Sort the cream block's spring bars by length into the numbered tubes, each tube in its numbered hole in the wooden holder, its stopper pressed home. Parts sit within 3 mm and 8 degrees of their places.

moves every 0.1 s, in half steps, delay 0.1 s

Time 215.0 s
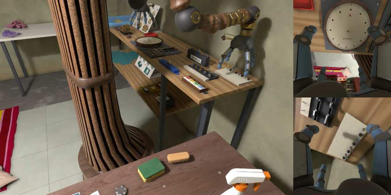C534 R633618510500600500599500516184t500400680i603500679m500603679r397500680e542544459 L490597679500600500596500473195t500610679i610500679m500390679r390500679e483539575

R505500494500466500500t500504499i490500499m500489499r510500499
R506498492500466500500t500504500i489500500m500489500r512500500
R508498493501464498500t500506500i488500500m500488500r512500500
R507498494501464498500t500507500i487500500m500487500r513500500
R507500494500466500500t500508500i488500500m500488500r512500500e524486487
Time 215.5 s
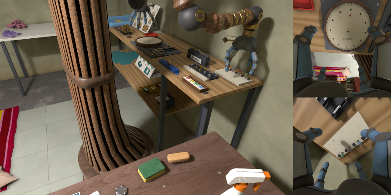C534 R636618508500600500588500548157t500409679i586500679m500586679r414500679e545542457 L490597679500600500596500473195t500610679i610500679m500390679r390500679e483539575

R508500493500466500500t500508500i488500500m500488500r512500500
R509498491500466500500t500509500i488500500m500488500r512500500
R508498493500466500500t500509500i488500500m500488500r512500500
R511498492500464500500t500510500i488500500m500488500r512500500
R511498492500464500500t500509500i488500500m500488500r512500500
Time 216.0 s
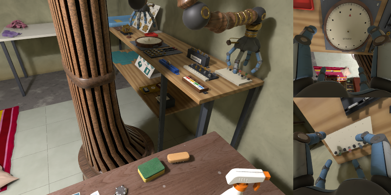C534 R639619506500600500567500574125t500422679i567500679m500567679r433500679e549540454 L490597679500600500596500473195t500610679i610500679m500390679r390500679e483539575

R511500490500466500500t500511500i488500500m500488500r512500500
R515500487501466498500t500512500i488500500m500488500r512500500
R518498486501470498500t500512500i488500500m500488500r512500500
R517498488500478500500t500512500i488500500m500488500r512500500
R519498489500488500500t500512500i488500500m500488500r512500500
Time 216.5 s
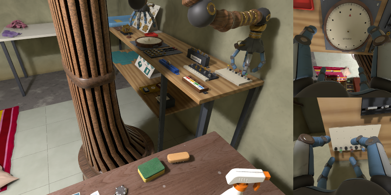C534 R644619503500600500539500592089t500440679i549500679m500549679r451500679e553536451 L490597679500600500596500473195t500610679i610500679m500390679r390500679e483539575

R517500488t500512500i488500500m500488500r512500500
R515500487t500512500i488500500m500488500r512500500
R514498489t500512500i488500500m500487500r512500500
R514498489t500512500i489500500m500489500r512500500
R514500489t500512500i494500500m500494500r506500500
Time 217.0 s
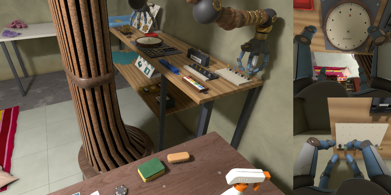C534 R649620500500600500534500594052t500459679i531500679m500531679r468500679e558533451 L490597679500600500596500473195t500610679i610500679m500390679r390500679e483539575

R511498492t500512500i495500500m500496500r505500500
Rt500502499i495500498m500494498r505500498
Rt500507496i486500493m500486493r514500493
Rt500505500i497500500m500498500r503500500
Rt500502501i501500502
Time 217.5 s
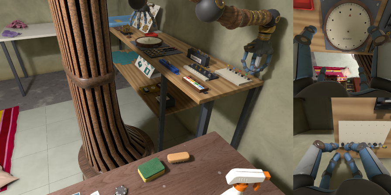C534 R652620498500600500535500594027t500472678i520500677m500519677r480500677e560532451 L490597679500600500596500473195t500610679i610500679m500390679r390500679e483539575

R497498501500498500500t500501502m500505503
Rt500501500i499500500m500499500r501500500
Rt500507496i489500494m500489494r511500494
Rt500501500i500500499m500499500r500500499
Rt500506498i493500496m500493496r507500496
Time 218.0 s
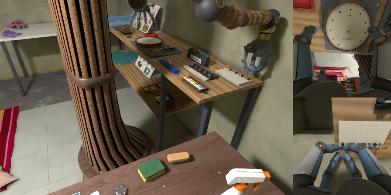C534 R652620498500600500534500594019t500478678i517500677m500517677r483500677e560532451 L490597679500600500596500473195t500610679i610500679m500390679r390500679e483539575

R496504500t500510495i487500492m500487492r513500492
R496510500t500515491i479500487m500479486r521500487
R496512500t500495504i510501505m500509505r490500505
R498510499t500493505i511501506e510492502
R498506499
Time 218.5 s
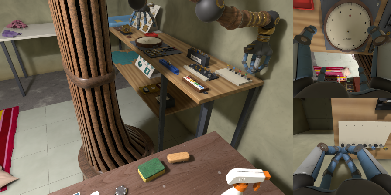C534 R652622498500600500534500594006t500485675i510499673m500511674r490499673e560532452 L490597679500600500596500473195t500610679i610500679m500390679r390500679e483539575

hold
hold
R496496500
R495498502
R495508502
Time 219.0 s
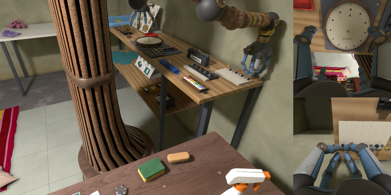C534 R652623498500600500534500594021t500479679i520500679m500520679r479500679e560531451 L490597679500600500596500473195t500610679i610500679m500390679r390500679e483539575

R495518502
R496528503
R496530505
R494524504
R496516500
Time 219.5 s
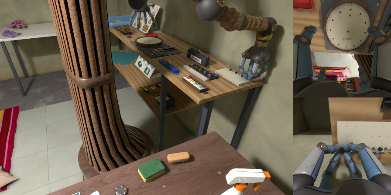C534 R652630499499600500534500594021t500479679i520500679m500520679r479500679e561531454 L490597679500600500596500473195t500610679i610500679m500390679r390500679e483539575

R496506500
hold
Rt500503500i498500500m500497500r502500500
R497498501t500505500i496500500m500495500r504500500
Rt500505500i495500500m500495500r505500500
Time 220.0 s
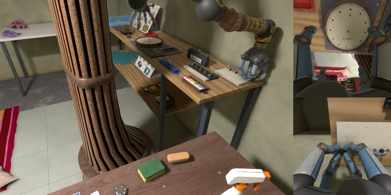C534 R651632499500600500534500594019t500481679i519500679m500519679r480500679e561531454 L490597679500600500596500473195t500610679i610500679m500390679r390500679e483539575

Rt500505500i495500500m500495500r505500500
Rt500505500i495500500m500495500r505500500
Rt500500499i495500500m500499500r505500500
Rt500502499i498500499m500497499r502500499
Rm500497498
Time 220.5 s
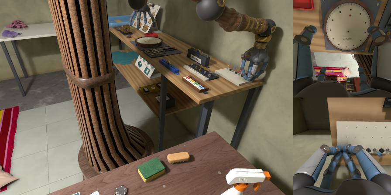C534 R652632499500600500534500594011t500485679i514500680m500515680r485500680e561531454 L490597679500600500596500473195t500610679i610500679m500390679r390500679e483539575

R496498500
R496486500
R496470500
R496450505
R492442512
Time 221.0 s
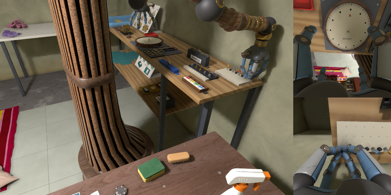C534 R651628499500600500534500594010t500485680i514500679m500515680r484500679e560532453 L490597679500600500596500473195t500610679i610500679m500390679r390500679e483539575

R486462525
R484490530
R488508521
R494512508
hold
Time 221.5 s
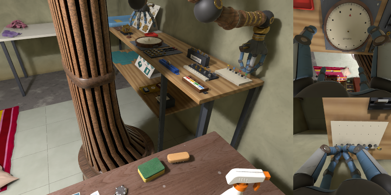C534 R649623505500600500534500594010t500485680i514500679m500515680r484500679e559533454 L490597679500600500596500473195t500610679i610500679m500390679r390500679e483539575

R496500498
hold
hold
hold
hold
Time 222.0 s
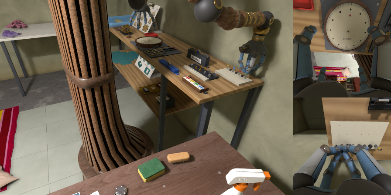C534 R649623504500600500534500594010t500485680i514500679m500515680r484500679e559533454 L490597679500600500596500473195t500610679i610500679m500390679r390500679e483539575

hold
Rt500507496i492500496m499490495r509500495
Rt500515491i481500488m499479487r520500487
R496504498t500522486i470500479m499468478r531500479
R496510498t500523485i470500478m500467476r532501478
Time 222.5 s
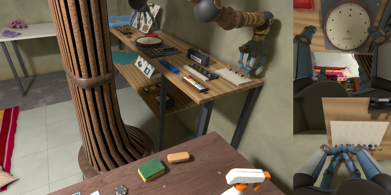C534 R649623504500600500534500594007t500487678i512500678m500513679r486499678e559533454 L490597679500600500596500473195t500610679i610500679m500390679r390500679e483539575

R496516500t500519488i475500483m500471480r527501482
R496522500t500515491i481500488m500477485r520501487
R496526500t500511494i485500491m500482490r515501491e510494507
R496530500t500507496i491500495m500488493r510501495
Rt500504498i496500498m500492496r505501498
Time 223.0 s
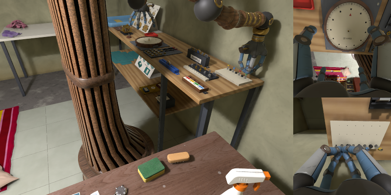C534 R649624504501600500534499594007t500487678i511500677m500514679r487499677e560532454 L490597679500600500596500473195t500610679i610500679m500390679r390500679e483539575

hold
hold
Rt500506497i494500497r507501496
R492528498i492500497m500489495r508501496
R492526498t500505498i494500498m500491496r507500497
R492512498t500502499i498500499m500497498r502500499 L501498498
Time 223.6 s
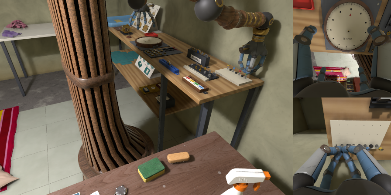C534 R650624505501600500534499594008t500487678i512500677m500514679r486500677e560532454 L490598679500600500596500473195t500610679i610500679m500390679r390500679e483539576

R492502498t500499500i501500500m500501500r500500501
R494506499t500498500i502500500m500501500r499500500
R496510500t500498500i502500500m500502500r498500500
R494510499t500497500i503500500m500502500r497500500
Rt500502499i502500501m500497498r500501500
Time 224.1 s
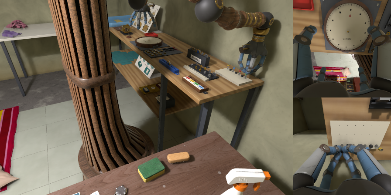C534 R649625505500600500534500594012t500485679i514500677m500517680r484499678e560532454 L491597679500600500596500473195t500610679i610500679m500390679r390500679e483539575

Rt500505498i496500499m500492496r506501498
R498496499t500506498i494500498m500490496r507501497
Rt500505498
hold
Rr506500497
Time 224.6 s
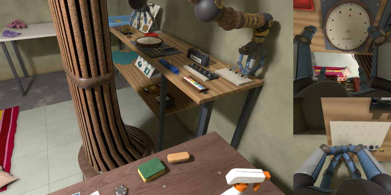C534 R649626504500600500534500594010t500486679i515500677m500515679r485500678e560532454 L490597679500600500596500473195t500610679i610500679m500390679r390500679e483539575

hold
hold
R496494500
R496488500
R497484501
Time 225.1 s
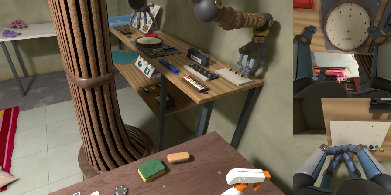C534 R649625504500600500534500594010t500486679i515500678m500515679r485499678e559532454 L490597679500600500596500473195t500610679i610500679m500390679r390500679e483539575

R494480499
R474468494498500504500
R445460490499498511500
R409464482500494520500
R379474474499488530500e460522477
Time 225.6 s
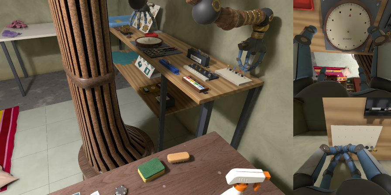C534 R644618503497600500533501594009t500486679i515500678m500515679r485499678e556535451 L490597679500600500596500473195t500610679i610500679m500390679r390500679e483539575

R357480471502478543500e465518481
R353480471505470551500e470514488
R372480476510464549500e485506491
R397480480516458545500e508490477
R408478484522452543500e532470455
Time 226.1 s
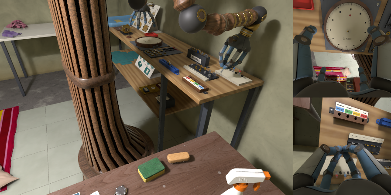C534 R608612496462593499510505599009t500486679i515500678m500515679r485499678e543541445 L490597679500600500596500473195t500610679i610500679m500390679r390500679e483539575

R415476482535438543500e549454441
R423474481550426543500e560444442
R430474485562424542500e569434446
R435472487568428543500e576426456
R440472487572436540500e574424469
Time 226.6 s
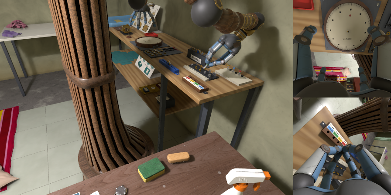C534 R585605492432573497456463582009t500486679i515500678m500515679r485499678e553530430 L490597679500600500596500473195t500610679i610500679m500390679r390500679e483539575

R446472488573444538500e565432484
R449470487577450538500e537466502
R448468489581452540500e508500515
R437462488578462545500m499492496r505500498e513498515
R429454487568472554500e530480516
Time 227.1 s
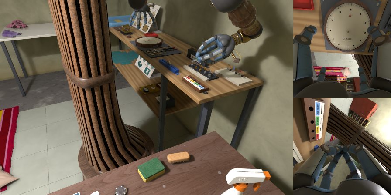C534 R570597489411546496454412507009t500486679i515500678m500515679r485499678e564518425 L490597679500600500596500473195t500610679i610500679m500390679r390500679e483538575

R434452485513492552500e542470524
R442456486446508545500e544468529
R458468491409512528500e538468522
R474484494400510511500e532472517
R482494496396506500500e529472514
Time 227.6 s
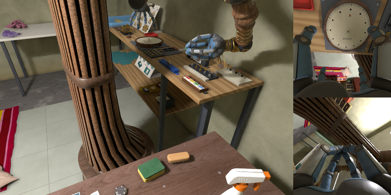C534 R553585485400506495493401514009t500486679i514500677m500515679r485499678e573511428 L490597679500600500596500473195t500610679i610500679m500390679r390500679e483539575

R486496498395504497500e530470516
R487498499396504496500e532468522
R492500498397504494500e533466524
R494500499394504495500e532468530
R492498498394504495500
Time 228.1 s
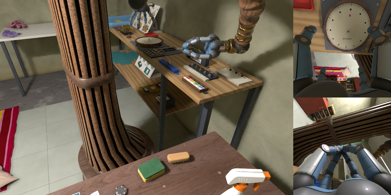C534 R550584484400504495494457590009t500486679i514500677m500515679r485499678e581502432 L490597679500600500596500473195t500610679i610500679m500390679r390500679e483539575

R498514499406508480500e520470505
R504540500423512457500
R520564500447512438500
R546582502478508424500
R563592503500502416500t500505497i496499498m500492496r506501497e520430476
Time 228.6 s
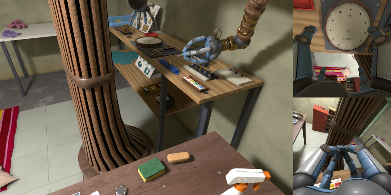C534 R552593484404529495506535594009t500486679i514500677m500515679r485499678e588490432 L490597679500600500596500473195t500610679i610500679m500390679r390500679e483539575

R578590503505500414500e521428483
R586580505506500417500e519438491
R576560507505500432500e505468485
R557540507505500452500e491496476
R530520503504502473500e491508482
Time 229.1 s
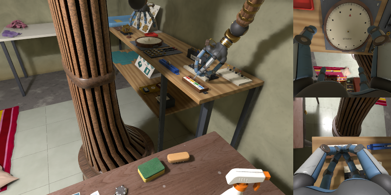C534 R574618485447585497528521594009t500486678i514499677m500515679r485499678e592475427 L490597679500600500596500473195t500610679i610500679m500390679r390500679e483539575

Re496506494
R498498499499500497500
hold
hold
R497502501502496501500t500504498i498500499m500494497r504501498e493516497
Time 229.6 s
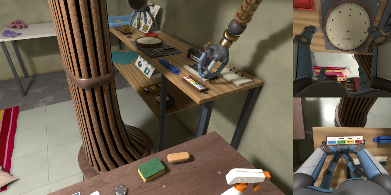C534 R579621486458591498530516594009t500486678i514499677m500515679r485499678e591476424 L490597679500600500596500473195t500610679i610500679m500390679r390500679e483539575

R497506501503492499500r503501498e488524492
R497508501503492499500t500503498i499500499m500495497e486526491
R499506502503494499500e486524491
R499504502502496496500t500502499i499500500m500496498r502501499e487518490
R499500502502498490500e491508487
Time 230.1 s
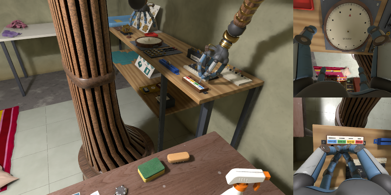C534 R579623486458591498525514596010t500485678i515499678m500515679r485500678e588480422 L490597678500600500596500473195t500610679i610500679m500390679r390500679e483539575

R492496498501500478500e488498474
R481496498501500470500i499500499e480498462
R476496500501500465500e472508456
R478496501502500468500e463524456
R484498501502500481500e467528467
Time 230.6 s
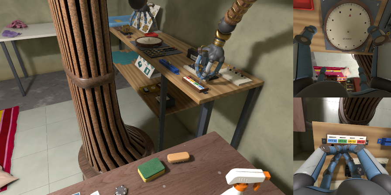C534 R578623486478597499526507596010t500485679i515499678m501515679r484500678e583481413 L490597679500600500596500473195t500610679i610500679m500390679r390500679e483539575

R491500500502500492500e475524482
R494502499502500492500e474524481
R494506499503500488500e467528476
R492508498502500490500e468530478
R494508499503500493500e472526485
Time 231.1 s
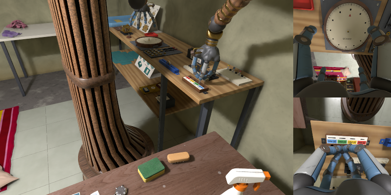C534 R576624486490600501527502596010t500485679i516499678m501515679r484500678e574488404 L490597679500600500596500473195t500610679i610500679m500390679r390500679e483538576

R496506500e484518492
R498504499
Rm499496498r502499499
R500500500
hold
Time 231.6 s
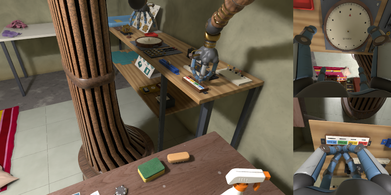C534 R576626485493600503527499596010t500485679i515499678m501515679r484500678e570492402 L490597679500600500596500473195t500610679i610500679m500390679r390500679e483539576

hold
hold
Rm500497499
Rt500501500m500499500r501500500
Rt500499500i501500500m500501500r499500500
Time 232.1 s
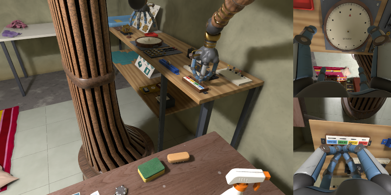C534 R576626485493600503527499596010t500485679i515499678m500515679r484499678e570492402 L490597679500600500596500473195t500610679i610500679m500390679r390500679e483539576

Rt500498500i502500500m500501500r498500500
Ri502500500m500502500
hold
Rt500499500i500500501
R495498502t500499500m500501500
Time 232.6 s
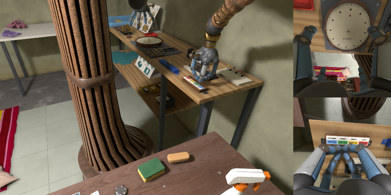C534 R576626485493600503527499596014t500483679i517499678m500517679r482499678e570492402 L490597679500600500596500473195t500610679i610500679m500390679r390500679e483539576

Rt500499500i500500501r500501501
R495498502t500499500i501500500
Rr500501500
R496498500
R493498501
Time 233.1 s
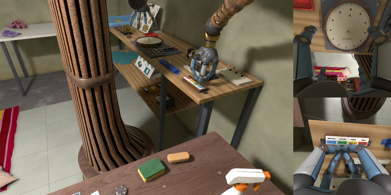C534 R575626485493600503527499596016t500482679i518499678m500518679r482500679e569492402 L490597679500600500596500473195t500610679i610500679m500390679r390500679e483539576

Rr499500500
hold
R496498500
Rt500498500i503501500m500503499r497500500
R497496501
R497492501t500498500
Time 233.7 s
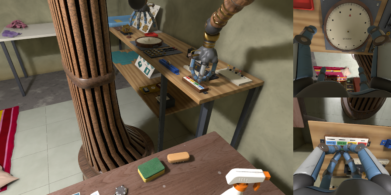C534 R575626486493600503527499596017t500481679i519500678m500518679r481500678e569492402 L490597679500600500596500473195t500610679i610500679m500390679r390500679e483539576

R497486501
R498480499
R498472499
R499466502
R511476505
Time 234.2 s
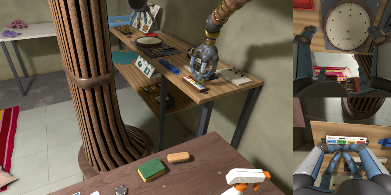C534 R575622485493600503527499596022t500479679i521500678m500521678r479500679e570490400 L490597679500600500596500473195t500610679i610500679m500390679r390500679e483539576

R526488510
R551496517499502497500
R571498527
R581498529499502497500
R588498530499504497500
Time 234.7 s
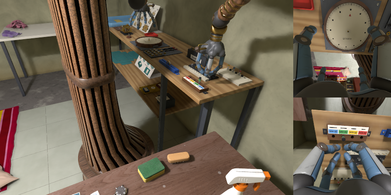C534 R586619489494600502528499596022t500479679i521500678m500521678r479500679e574487404 L490597679500600500596500473195t500610679i610500679m500390679r390500679e483539576

R588498530499504497500e535498552
R588498530499502497500e536494555
R589496531500502496500
R589496533500502496500
R588498530500502496500
